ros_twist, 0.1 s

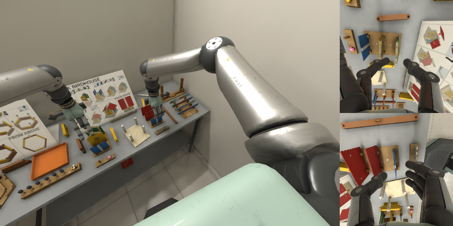R 637 -154 123, 0 0 -100, -99 -17 0, 40, tips 0 -29 145, 23 28 147, 0 28 147, -23 28 147. L 684 240 154, 3 0 -100, 98 18 3, 29, tips 0 24 145, 23 -103 129, 0 -22 147, -23 -103 129. Base. Camera 130 -31 686, 62 -27 -74, -39 -92 0

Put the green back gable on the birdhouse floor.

right_twist: {linear: {x: 0.000, y: 0.000, z: 0.000}, angular: {x: 0.00, y: 0.00, z: 0.00}}
right_gripper: {position: 0.040}
right_thumb: {thumb_x: 0.000, thumb_y: 0.000, thumb_z: 0.000}
right_index: {index_x: 0.000, index_y: 0.000, index_z: 0.000}
right_middle: {middle_x: 0.000, middle_y: 0.000, middle_z: 0.000}
right_ring: {ring_x: 0.000, ring_y: 0.000, ring_z: 0.000}
left_twist: {linear: {x: 0.005, y: -0.008, z: -0.024}, angular: {x: 0.00, y: 0.00, z: 0.00}}
left_gripper: {position: 0.024}
left_thumb: {thumb_x: 0.000, thumb_y: -0.023, thumb_z: 0.000}
left_index: {index_x: 0.000, index_y: 0.000, index_z: 0.000}
left_middle: {middle_x: 0.000, middle_y: 0.022, middle_z: -0.001}
left_ring: {ring_x: 0.000, ring_y: 0.000, ring_z: 0.000}
cmd_vel: {linear: {x: 0.000, y: 0.000}, angular: {z: 0.00}}
